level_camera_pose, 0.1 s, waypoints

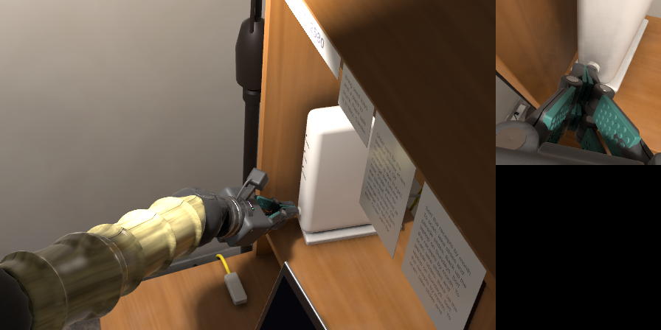R 82 1057 879, 60 60 53, 50 23 -83, 0. Camera 1103, 2 73 68, 100 -3 0
R520764470560560553550523417000

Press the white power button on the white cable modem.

R520764469561560552549523416000
